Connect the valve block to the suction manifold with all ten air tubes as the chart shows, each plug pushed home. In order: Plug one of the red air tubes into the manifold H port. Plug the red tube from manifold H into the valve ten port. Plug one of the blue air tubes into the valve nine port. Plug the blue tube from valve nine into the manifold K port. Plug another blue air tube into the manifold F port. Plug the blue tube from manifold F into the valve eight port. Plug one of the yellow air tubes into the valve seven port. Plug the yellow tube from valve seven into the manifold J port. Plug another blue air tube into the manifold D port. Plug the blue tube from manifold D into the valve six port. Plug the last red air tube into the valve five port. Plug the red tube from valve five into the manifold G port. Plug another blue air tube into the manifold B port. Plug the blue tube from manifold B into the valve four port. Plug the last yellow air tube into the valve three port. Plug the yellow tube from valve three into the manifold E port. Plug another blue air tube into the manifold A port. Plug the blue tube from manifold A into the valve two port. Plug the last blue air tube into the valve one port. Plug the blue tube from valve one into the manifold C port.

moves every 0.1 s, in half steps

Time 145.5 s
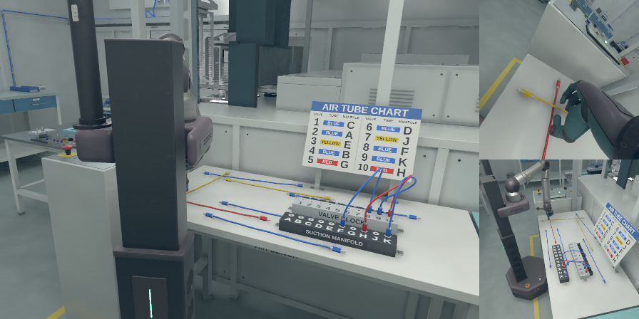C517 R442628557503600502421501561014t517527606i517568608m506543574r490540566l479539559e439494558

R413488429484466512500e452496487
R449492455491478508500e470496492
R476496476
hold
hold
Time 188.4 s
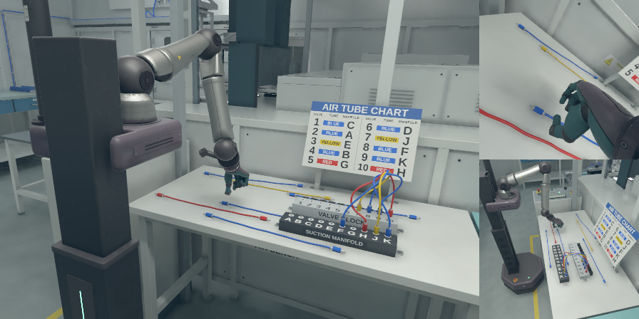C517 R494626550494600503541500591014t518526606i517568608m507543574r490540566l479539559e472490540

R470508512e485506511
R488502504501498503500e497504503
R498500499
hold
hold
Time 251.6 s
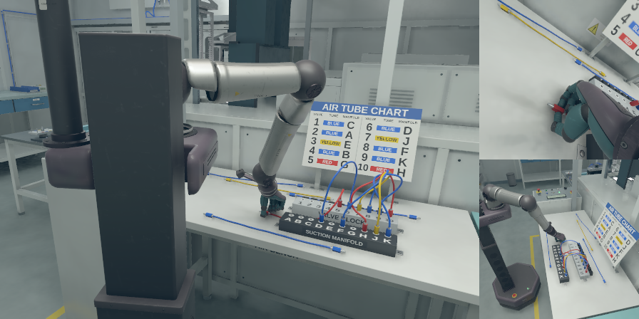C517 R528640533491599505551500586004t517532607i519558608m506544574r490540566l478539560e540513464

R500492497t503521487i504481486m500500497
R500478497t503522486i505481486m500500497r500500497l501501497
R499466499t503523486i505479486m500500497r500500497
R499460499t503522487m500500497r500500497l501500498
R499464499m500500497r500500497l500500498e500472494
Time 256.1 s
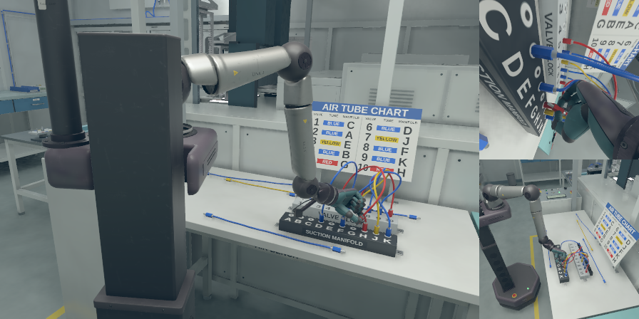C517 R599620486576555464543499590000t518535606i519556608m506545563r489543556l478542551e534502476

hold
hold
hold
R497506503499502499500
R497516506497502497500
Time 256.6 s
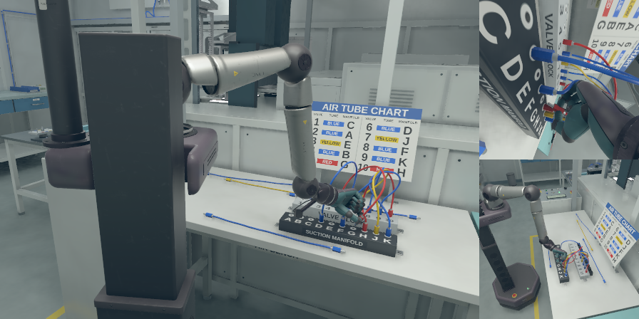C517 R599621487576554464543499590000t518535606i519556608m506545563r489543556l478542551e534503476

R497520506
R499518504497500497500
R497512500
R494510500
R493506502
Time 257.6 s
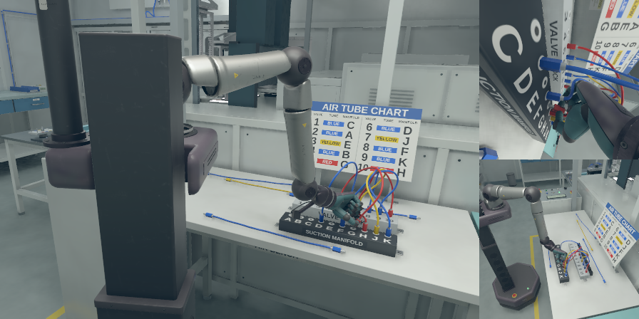C517 R597624488573559465543500590000t516536606i519556608m506545563r489543556l478542551e534505477

R482498502508500521500
R480500504508500521500
R478502504508500521500
R478504504508500518500t506524483i506476481
R482506502503500508500
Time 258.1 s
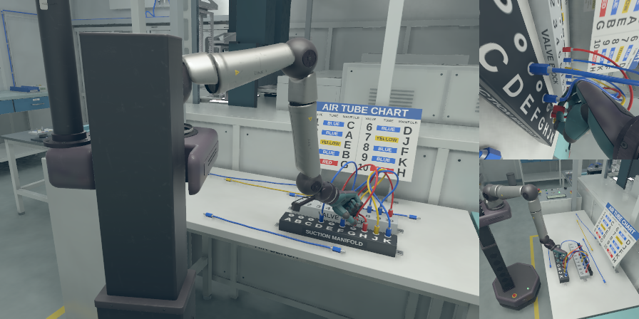C517 R596624489565570469543499590000t514536606i518557609m506545563r489543556l478542551e536500472

R486508501497500497500
R487508499494500495500
hold
hold
hold
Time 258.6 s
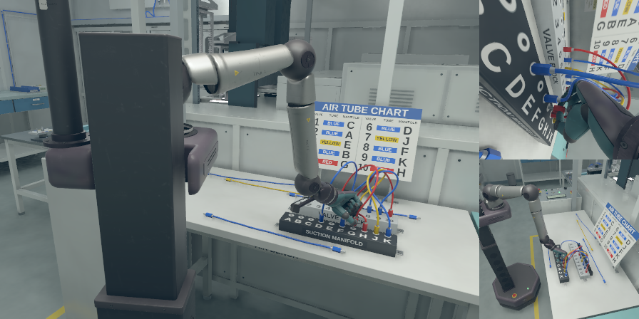C517 R596624489567567468543499590000t514536606i518557609m506545563r489543556l478542551e535501473

R487510499500500497500
R487514499502500486500
R487516499504500477500
R489516498506500473500
R491516498506502476500
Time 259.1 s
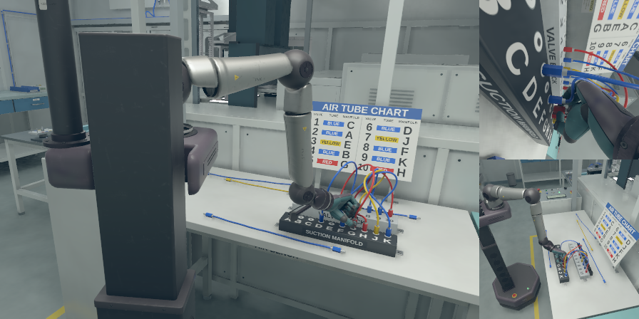C517 R595625489576558470543491590000t514536606i518556609m506545563r489543556l478542551e535507475

R493518496508502485500
R493520496504500496500
R491520498497500500500
R490522499491500498500
R489524501490500491500
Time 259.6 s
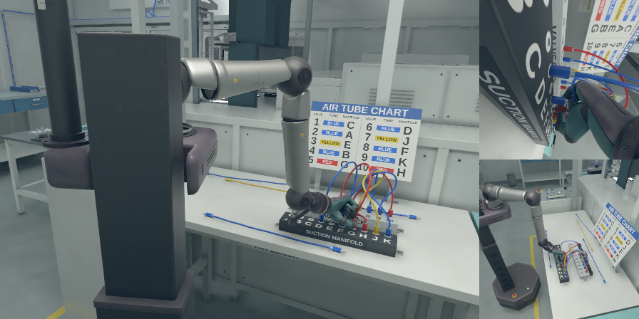C517 R596626489579554470543487590000t512536605i519556608m506545563r489543556l478542551e535511476

R487524499495500488500
R487524496504500487500
R488524495511500494500
R493524493513500504500
R494522495506500508500
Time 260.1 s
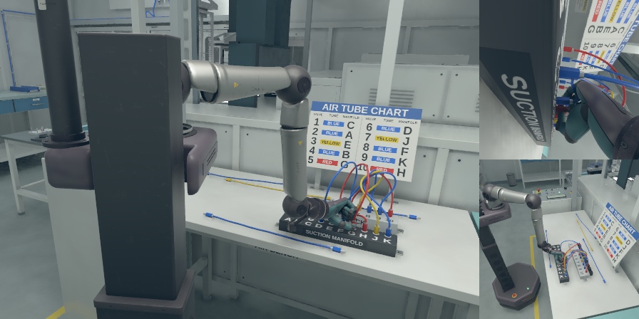C517 R595628489582551473542480589000t511537605i519556608m506545563r489543556l478542551e535517477

R494518497496500507500
R493518499490500505500
hold
hold
hold
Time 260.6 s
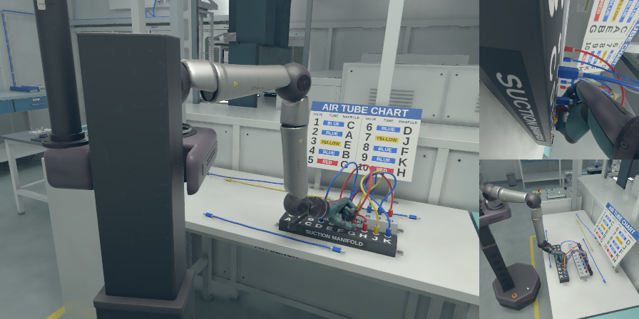C517 R595628489581552472542482589000t511537605i519556608m506545563r489543556l478542551e534515477

R497504500
R494506497
R494504497496500502500
R493500499
hold
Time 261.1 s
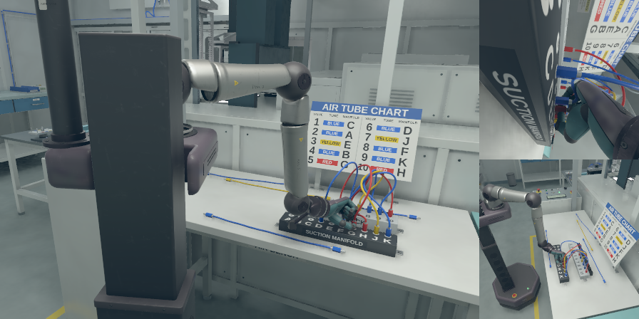C517 R595627489580553472542484589000t512536605i519556608m506545563r489543556l478542551e534514477

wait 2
Rt508522487i505478485m500500501r500500501
R494504497t506511495i502489492m500499505r500500503l501498503
Rt506499500i500503498m500498508r500498507l501498506
R493508499t505493502i497508499m500500506l501498507
Rt504492503i492509499m500500508r500499505
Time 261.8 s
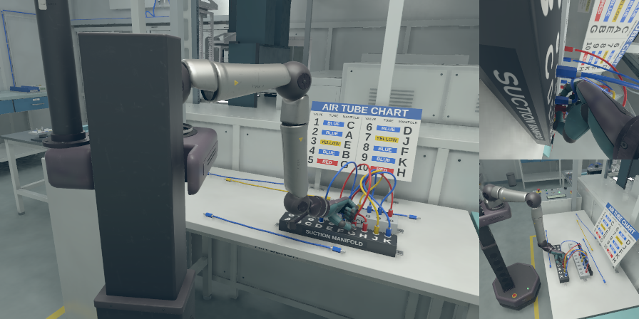C517 R595628489580553472542484589002t517534606i520560607m506543569r490541561l479540556e534514477

R494502500t502492502i495507500m500500504r500500504l500499503
R490496502t501496500m500500504r500500504
R485490502m500501504r501500505
R477484501t502499499r501499504
R473478494t500501500m500501500r500499501
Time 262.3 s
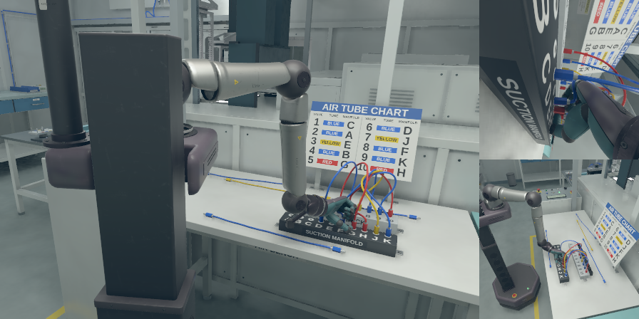C517 R593626489580553472542484589012t518528606i517567608m506543576r490541568l478539559e534513478

R469480478499498499500i499499500m500500499r500500498
R468484458i498498499
R468488439500494500500i499498500
R470488428500494500500t500501500i499498500e517494469
R475490429500492500500i499498500e517498469
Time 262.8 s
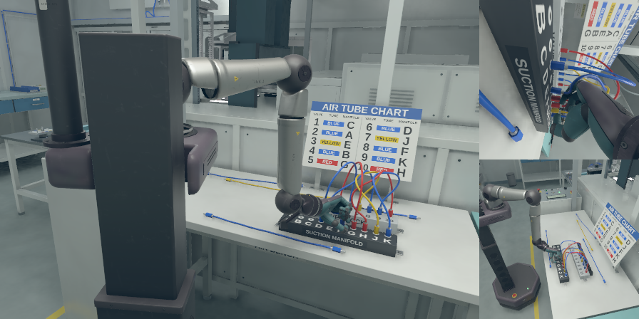C517 R587623482581553474539484591011t518529607i517567608m506544575r490541566l478539559e535510476

R477492436500494500500i499496499
R480494450500494500500
R487494467i500498500
hold
Ri500501500
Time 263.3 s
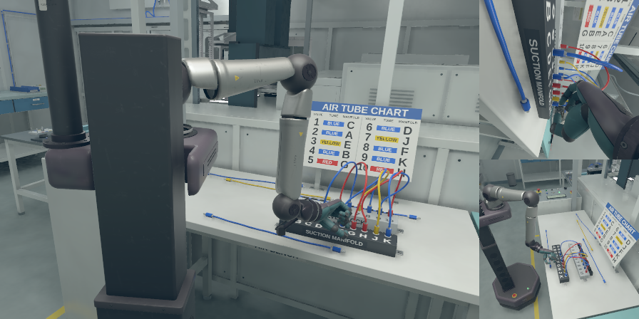C517 R584622472581553477537484592009t518530607i518564608m506543575r490541566l478539559e537510472

hold
hold
hold
hold
Rt500497500i500503500
hold
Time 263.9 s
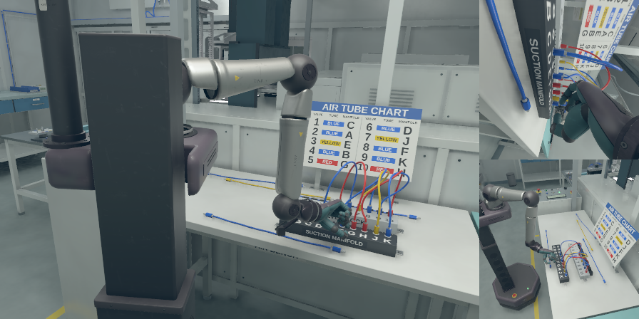C517 R584622472582553476537484592010t518529607i518566608m506543575r490541566l478539559e537510472

hold
hold
R497492500
R496478502502504504500
R495454506502510510500
R492422512505520518500
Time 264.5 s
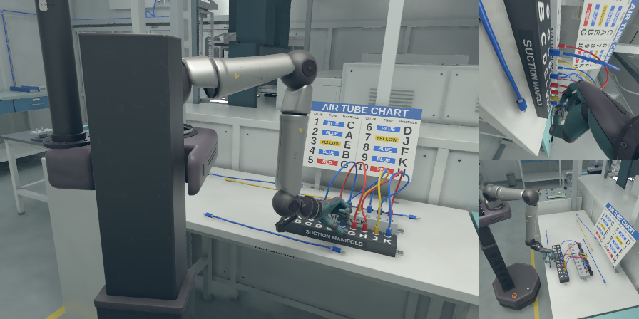C517 R583619472580555475539485591014t518527607i518568608m506543575r490541566l478539559e536505472

R491392516508526524500e468348490
R487370521512532529500e451322477
R483364522512530532500e434318468
R476366527515524532500e423330460
R471376530517516529500e418350456
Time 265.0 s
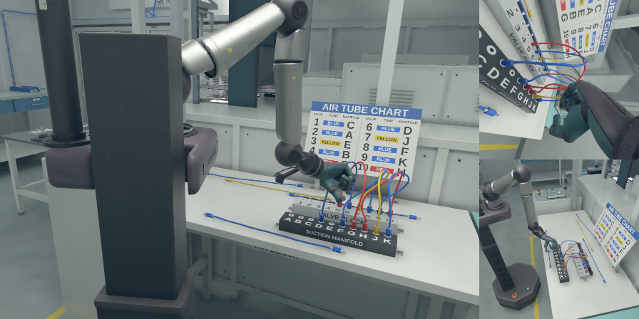C517 R580594476561572466559488580014t518527607i518568608m506543575r490541566l478539559e526470468

R468388533518510524500e419376452
R469406531517506520500
R475432526514502515500
R483456517509500511500
R493478507
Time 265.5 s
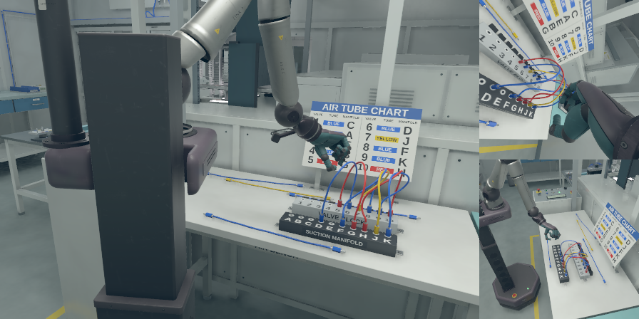C517 R574576483548583472564488576014t518527607i518568608m506543575r490541566l478539559e512451459

R497490503
hold
hold
hold
B501502498
B506509489
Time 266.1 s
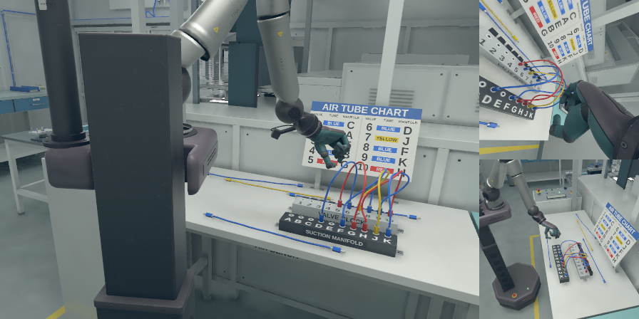C517 R574575483547584473564489576014t518527607i518568608m506543575r490541566l478539559e511449459

B514521475
B522533461
B529543450
B533548443
B535550439
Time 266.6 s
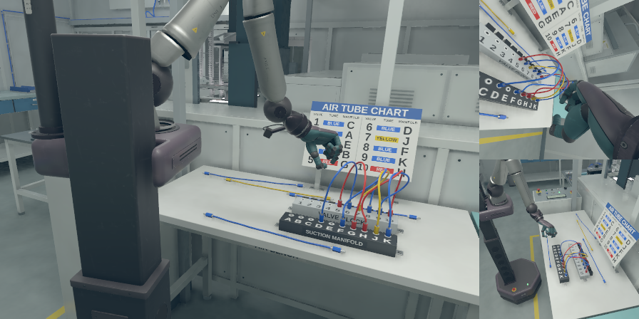C517 R567575480544584467573488567014t518527607i518568608m506543575r490541566l478539559e500449465

B534549440
B531545445
B526537455
B519527467
B510515482
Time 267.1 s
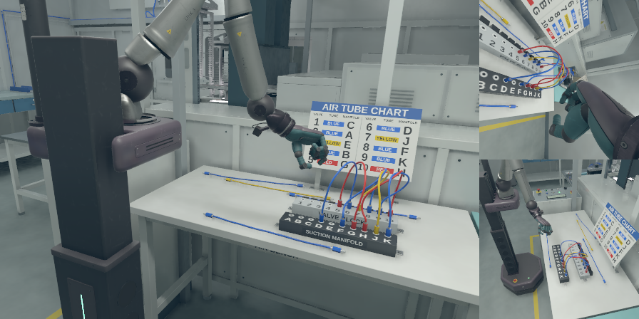C517 R555575477536583459585489551014t518527607i518568608m506543575r490541566l478539559e489449474

hold
hold
hold
hold
hold
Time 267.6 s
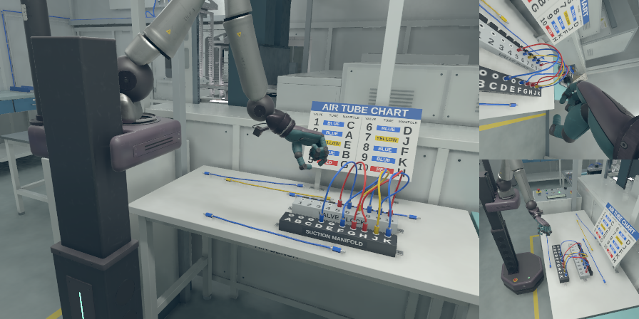C517 R556575476536584458586489550014t518527607i518568608m506543575r490541566l478539559e488449474

hold
hold
hold
R497500501
R494508510502498501500
R484524528504494502500e513514521
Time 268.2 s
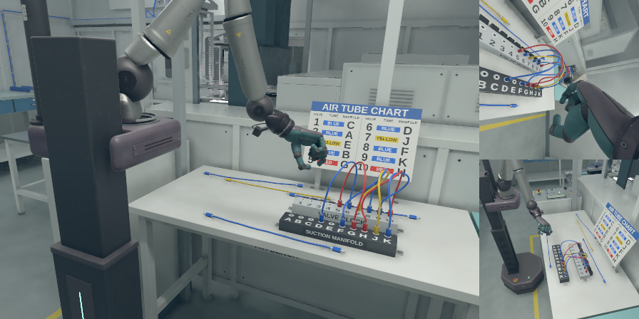C517 R555576478536584459585489551014t518527607i518568608m506543575r490541566l478539559e488450474

R472542553507488503500e523526540
R457562578509484504500e529540562
R440578599512478507500e533552578
R419594612517474511500e530566595
R396602622520468515500e523576611
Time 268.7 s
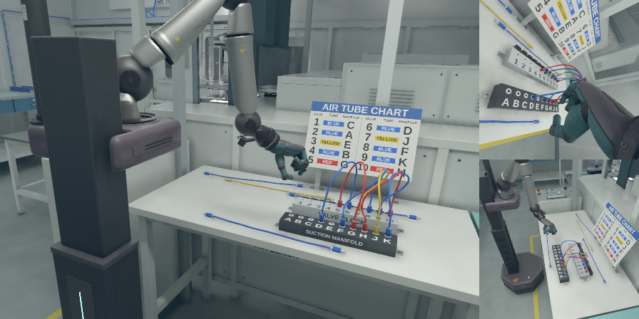C517 R544591497536589472578488562014t518527607i518568608m506543575r490541566l478539559e494458487

R373608621522466520500e514588625
R351606614522464524500e499594634
R335604601522464531500e483598636
R328596583522464535500e468600632
R326586560519466538500e454600622
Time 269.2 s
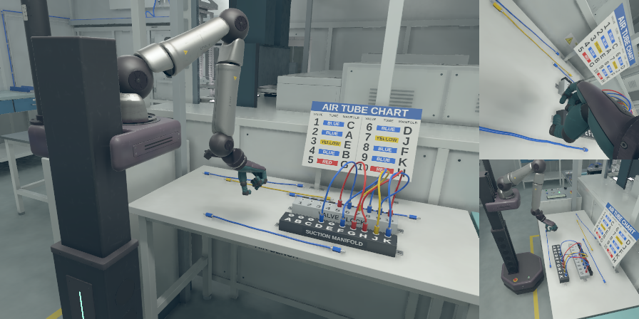C517 R510614521521598495561491579014t518527607i518568608m506543575r490541566l478539559e493478516

R335572538514470538500e447592608
R351558521511474537500e443584591
R373544508508480534500e446570573
R401532498504484528500e455556553
R433520494503490519500e468538536
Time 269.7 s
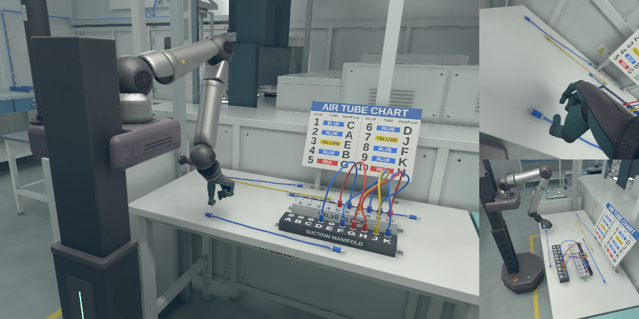C517 R481625525497600503548499588014t518527607i518568608m506543575r490541566l478539559e482496535

R464510494
R484504496500498504500
hold
hold
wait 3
R503498499
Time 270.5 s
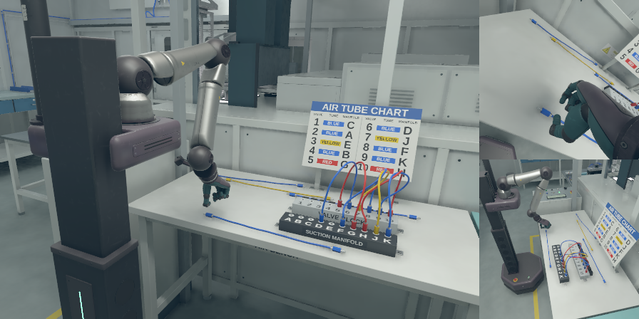C517 R478626524494600503547500588014t518527607i518568608m506543575r490541566l478539559e479498537

hold
hold
hold
R498514499
R496530500502500501500
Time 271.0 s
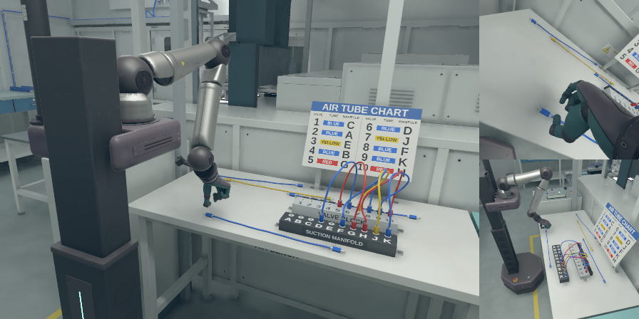C517 R478627524494600503547500588014t518527607i518568608m506543575r490541566l478539559e480498537

R493550501501500503500
R491558501503500503500
R494556500
R496546498
R498530499
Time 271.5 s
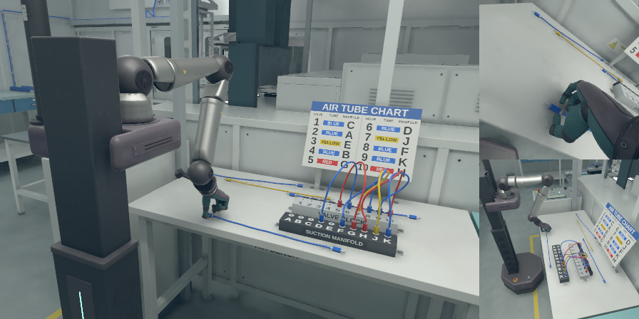C517 R477638525492600504547500588014t518527607i518568608m506543575r490541566l478539559e482510537

R498518499
hold
hold
R501500498
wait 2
Rt500505500i500495500
R502500496
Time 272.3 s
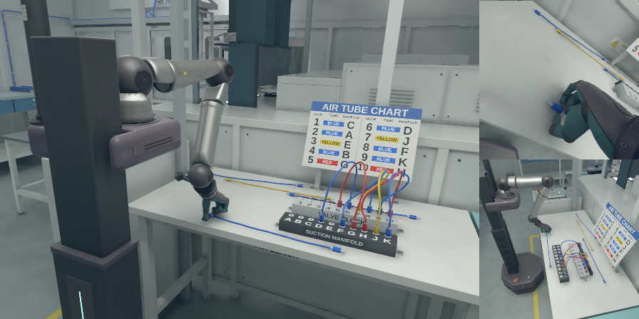C517 R477640525492600504547500588012t518528607i518567608m506543575r490541566l478539559e482513537

Ri501495500
R499500497i501495500
Ri501495500
R496500500t500501500i500495500
R498500499i500499500
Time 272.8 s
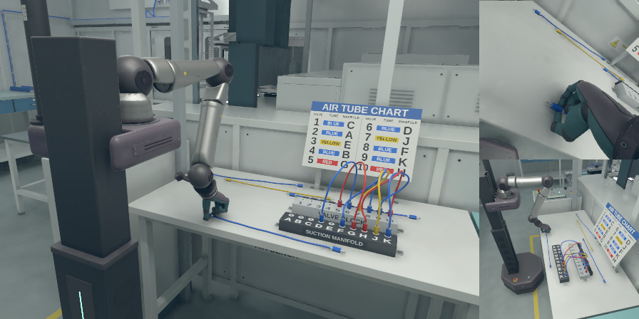C517 R477640525492600505547500588004t518532607i519559608m506543575r490541566l478539559e482513537

Rt501508496i501492496m500500498r500500498l501500499
R501496498t502517490i503485489m500500497r500500497l501500497
R501490498t503523485i505479484m500500497
R501478498t503521487i504481486m500500497r500500497l501500497
R499468497t503522488i504479487m500500497r499500497l501501497
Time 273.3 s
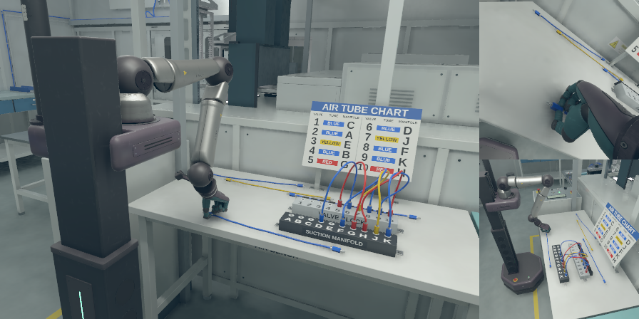C517 R477639525492600504547500588000t518535604i519557606m507544571r491540563l479539556e482512537

R499462497m500500497
R498464499t503521487i505479486m500500497r500500497l500500498
R500476500i505479485m500500497l500500498
Rm500500497r500501497
hold
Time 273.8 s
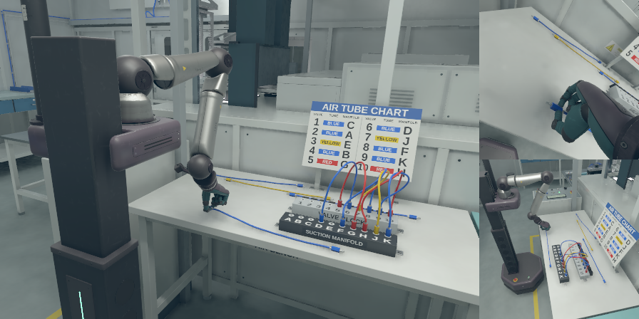C517 R477633525493600504547500588000t518535606i519557607m507544566r490540559l479540553e481505537

Rm500500497r500501498l500501499
hold
R499498497
R502490496i505479484m500501499r499501499l500501499
R507480494500498500500
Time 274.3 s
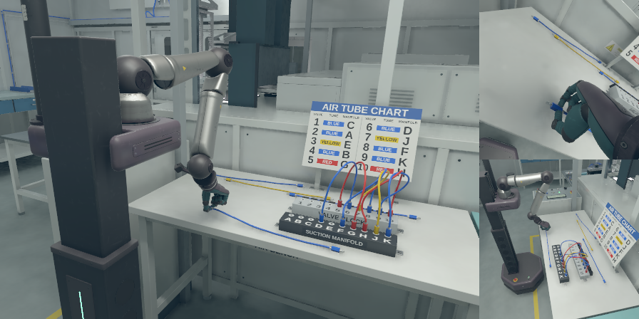C517 R477633525492600504547500588000t518535606i518557607m507544563r490541557l479541552e481505537

R514460493498496499500
R521442487498492499500
R529416482499490497500
R537396478499486497500e492386466
R546378473499484497500e484366455
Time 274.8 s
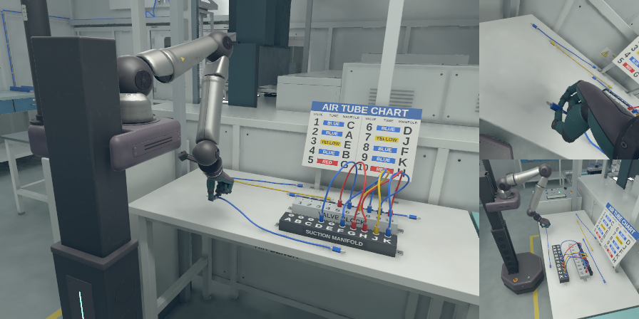C517 R482619522494600503542500591000t518535606i519557607m507545563r490542556l478541551e481490533

R552366469499482497500e475354440
R558362465499480497500e468350426
R562362465499480497500e460354414
R565366462499480497500e452368411
R571368460499480497500e446384411
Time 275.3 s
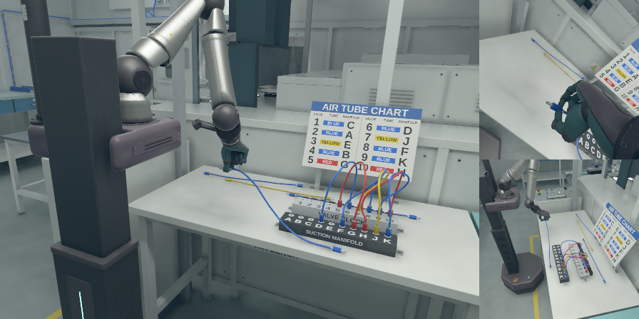C517 R494590516496600502528499596000t518535606i519557607m507545563r490542556l478541551e474459518

R574370457499478497500e447404420
R577372454497478497500
R581376451497478497500
R583382450499480497500
R580390453499480497500
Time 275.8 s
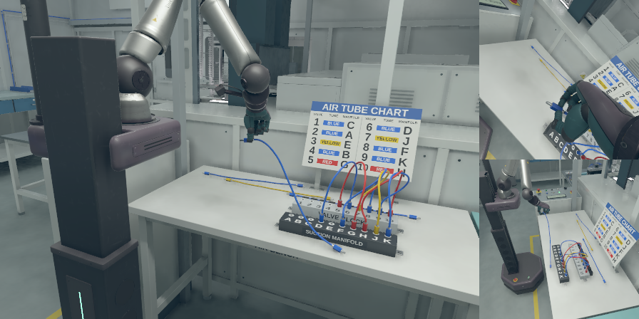C517 R512563506498600501513500599000t518535606i519557607m507545563r490542556l478541551e464443503

R574402457498482499500
R563412463498484499500
R552420469498488499500
R535426478501492498500
R521430485
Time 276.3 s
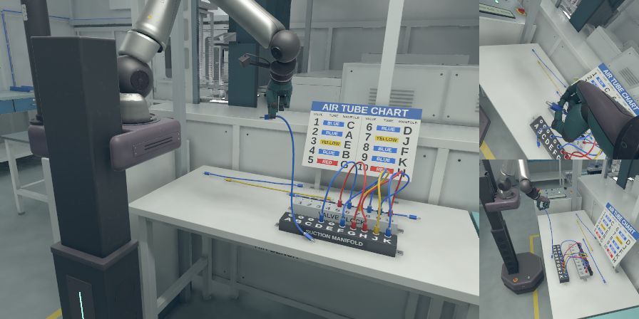C517 R525543499500600500502500600000t518535606i519557607m507545563r490542556l478541551e463440497

R509432493500498500500
R503432497
R498426499
R497418501
R493416506
